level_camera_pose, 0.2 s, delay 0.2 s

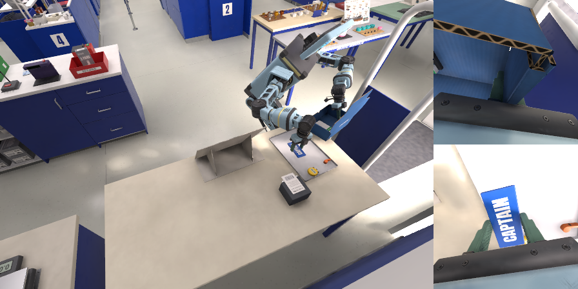R 441 967 769, 0 100 -1, 95 1 32, 54. L 855 1034 1106, 26 90 -35, 80 0 60, 9. Base. Camera 1065, -4 76 65, 100 5 0
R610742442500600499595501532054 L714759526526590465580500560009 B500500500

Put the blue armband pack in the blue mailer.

R624737464499600499591501542050 L714758526526590464580501560007
